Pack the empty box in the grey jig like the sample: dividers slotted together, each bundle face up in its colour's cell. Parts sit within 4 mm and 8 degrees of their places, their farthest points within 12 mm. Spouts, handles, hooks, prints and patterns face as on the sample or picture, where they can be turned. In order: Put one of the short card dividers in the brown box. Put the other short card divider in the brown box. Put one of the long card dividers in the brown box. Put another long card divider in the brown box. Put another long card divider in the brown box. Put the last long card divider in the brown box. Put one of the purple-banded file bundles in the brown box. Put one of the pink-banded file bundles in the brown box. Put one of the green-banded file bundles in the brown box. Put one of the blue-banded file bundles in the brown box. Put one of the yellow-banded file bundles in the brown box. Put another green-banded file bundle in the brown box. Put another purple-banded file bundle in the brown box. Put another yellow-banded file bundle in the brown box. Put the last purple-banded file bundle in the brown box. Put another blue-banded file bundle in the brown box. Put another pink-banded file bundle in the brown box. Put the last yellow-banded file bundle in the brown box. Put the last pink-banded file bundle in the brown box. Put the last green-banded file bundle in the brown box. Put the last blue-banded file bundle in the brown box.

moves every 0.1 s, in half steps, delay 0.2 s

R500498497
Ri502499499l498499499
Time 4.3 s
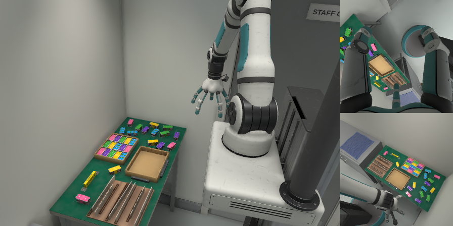C530 R557644519500600500478500402158t500410647i585472647m553573647r447573647l415472647e562509448

Ri510497495l490497495
R500500500i519494489l481494489
Ri518494489l482494489
Ri516495489l484495489
Ri511496491l489496491
Ri507498494l493498494
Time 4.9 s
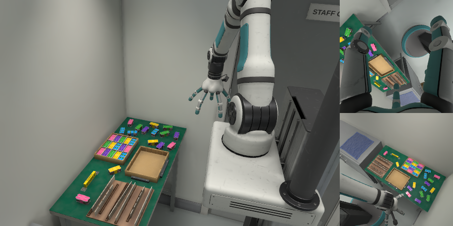C530 R557644519500600500478500402158t500410647i604466637m553573647r447573647l396466637e562509448

hold
hold
R490498495500504500500t500504500m498497500r502497500
R475498487500512500500t500507500m496494500r504494500
R456500480500522500500t500510500m494492500r506492500
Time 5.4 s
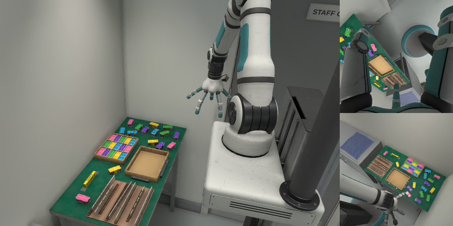C530 R557644519500600500477500403158t500410647i612464629m553573647r447573647l388464629e562509448

R440500473500528500500t500510500m494492500r506492500
R434500467500532500500t500508500m494492500r506492500
R436500465501532502500t500506500m494492500r506492500
R442500463501530502500t500505500m494491500r506491500
R448500463500528500500t500506500m494491500r506491500
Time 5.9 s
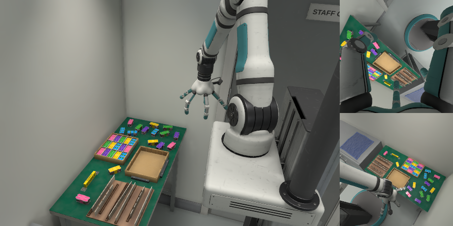C530 R545644514500600500458500409136t500424647i612464629m545561647r455561647l388464629e557508445

R449500462500528500500t500507500m494491500r506491500
R449500462498528501500t500508500m493491500r507491500
R449500456498530501500t500508500m493491500r507491500
R450500454500532500500t500508500m493491500r507491500
R450500448500532500500t500508500m493491500r507491500
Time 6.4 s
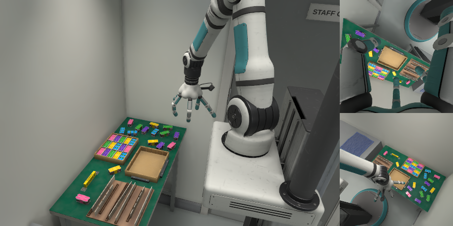C530 R528645502500600500433500426104t500435647i612464629m534547647r466547647l388464629e553506440

R452500447500532503500t500508500m493491500r507491500
R452500444500534503500t500508500m493491500r507491500
R451500439500536500500t500509500m493490500r507490500
R454502434500536500500t500510500m493490500r507490500
R457502434498534501500t500511499m493490499r507490499
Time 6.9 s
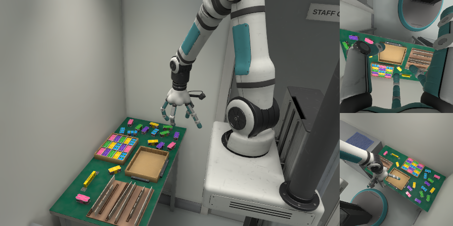C530 R516645490500600501415500448077t500447647i612464629m525535647r475535647l388464629e549504433

R460500434498534501500t500511499m493490499r507490499
R460500432498536501500t500511500m493491500r507491500
R460500429498538501500t500511500m493491500r507491500
R464500428498536501500t500511500m493490500r507490500
R467500428498536501500t500511500m497495500r503495500
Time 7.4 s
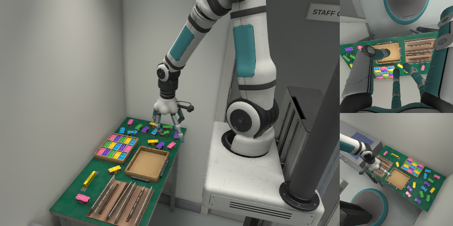C530 R503646469501600501402501482039t500465647i612464629m514519647r486519647l388464629e547503425

R469500427498536501500t500511500m497495499r503495499
R470500428498536501500t500511500m498497499r502497499
R473500431498534501500t500511500
R479500444498528501500t500505497i499500501m496494497r504494497l501500501
R486500462498520501500t500501500i501500500m499499500r501499500l499500500
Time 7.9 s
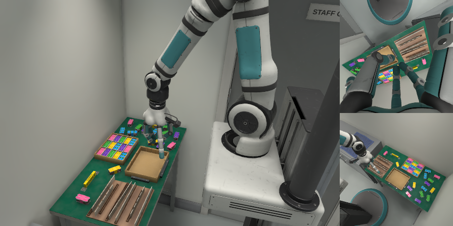C530 R494646449501600500401501516013t500483647i612464629m508511646r492511646l388464629e546502418

R494500481498510501500t500501500m500501500r500501500
Rt500508497i497501502m496496497r504496497l503501502
Rt500500501i499500500m500501501r500501501l501500500
R501498502500500500500t500501500m499500500r501500500
Rt500505497i502499498m495496497r505496497l498499498
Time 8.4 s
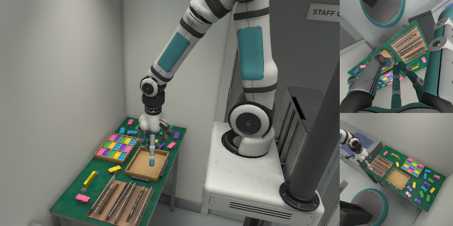C530 R491646442500600500404500528006t500489645i611464631m507509646r493509646l389464631e546502416

Rt500499501i506498494m500501501r500501501l494498494
Rm500502501r500502501
Ri504499496l496499496
Rt500499501i504499496l496499496
hold
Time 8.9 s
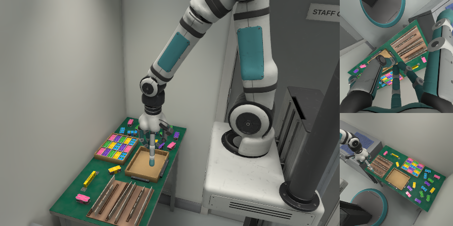C530 R491646442500600500404500528008t500488647i610464632m507509647r493509647l390464632e546502416

hold
B500499500
B501492500
R503498503 B502480500
R504500507 B503467499
B504456499
B505447499
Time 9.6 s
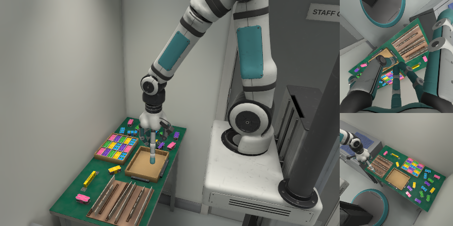C530 R492646445500600501404500528008t500488647i610464632m507510647r493510647l390464632e547502420

B506441499
B506438499
B506439499
B505442499
B505448499
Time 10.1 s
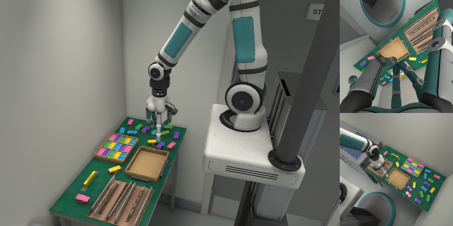C530 R496646478500600500404500529008t500488647i610464632m507510647r493510647l390464632e550502449

B504457499
B503469499
B501482500
hold
hold
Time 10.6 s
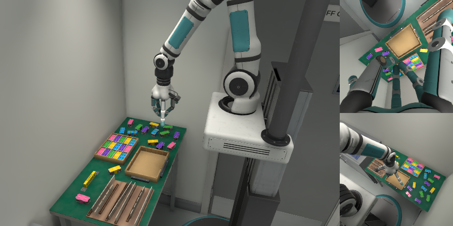C530 R500646503500600500404500529008t500488647i610464632m507510647r493510647l390464632e554502474

hold
hold
hold
hold
hold
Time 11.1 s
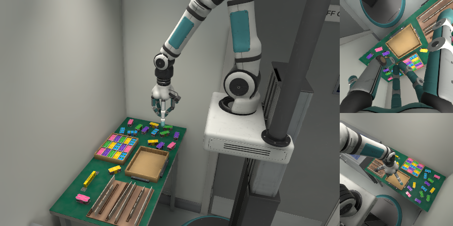C530 R500646502500600500404500529008t500488647i610464632m507510647r493510647l390464632e554502476

hold
hold
R501502502
R501512502e500512500
R501524502e502526499
R503534500e503536497
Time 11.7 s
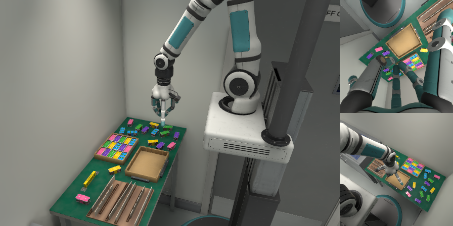C530 R500646502500600500404500529008t500488647i610464632m507510647r493510647l390464632e554502476

R503542500e498540501
R503552500e491544505
R501548502e494544502
R501542502e498542501
R501536502e502540499
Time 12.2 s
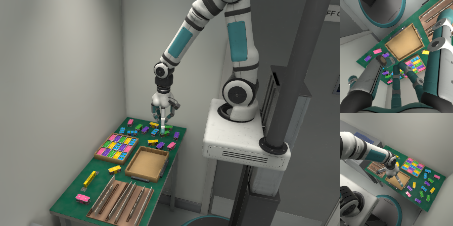C530 R500657502500600500404500529008t500488647i610464632m507510647r493510647l390464632e553511477

R503538500e502540499
R503540500e500542500
R501542502e498542501
R500542500e498542501
R500538500e503540497
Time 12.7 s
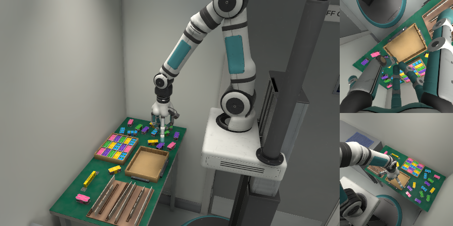C530 R500667502500600500404500529008t500488647i610464632m507510647r493510647l390464632e553523477

R503540500e502542499
R503540500e502542499
R501540502e502542499
R501540502e500542500
R501540502e500540500
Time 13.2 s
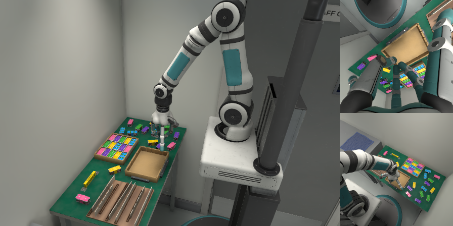C530 R500680502500600500404500529008t500488647i610464632m507510647r493510647l390464632e553534477

R503538500e500540500
R503534500e506538498
R501524502e513536494
R501512502e509522495
hold
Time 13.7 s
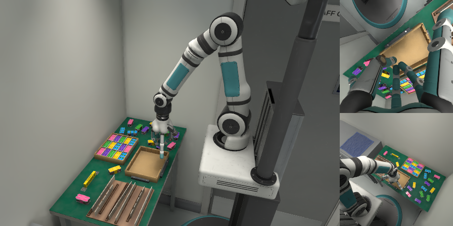C530 R500691502500600500404500529008t500488647i610464632m507510647r493510647l390464632e553545476

hold
hold
hold
hold
R494504484
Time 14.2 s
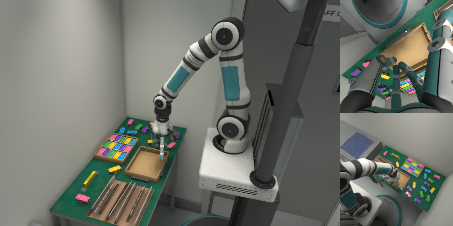C530 R500692502500600500404500529008t500488647i610464632m507510647r493510647l390464632e554548476

R487510464
R476516439
R469522418
R463526405
R462526401
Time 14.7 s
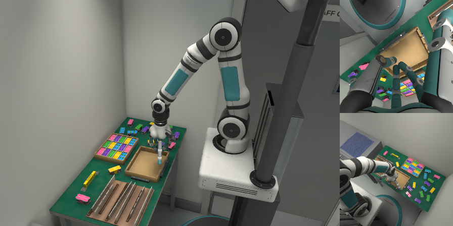C530 R497694495500600500404500529008t500488647i610464632m507510647r493510647l390464632e552548475

R461526399
R459526400
R461526399
R462526401
R463524408
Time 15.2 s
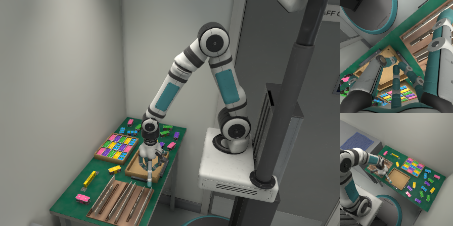C530 R487702468501600501404500529008t500488647i610464632m507510647r493510647l390464632e539552467

R467522418
R475524434
R482526452
R489526472
R495524488
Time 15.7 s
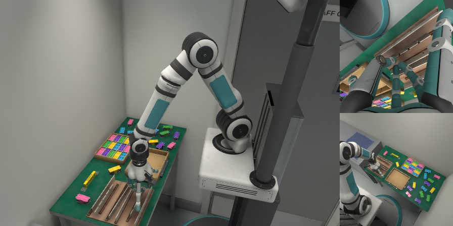C530 R478709444501600501404500529008t500488647i610464632m507510647r493510647l390464632e528558456

R500514497
R503504500498498501500
hold
hold
R500506503
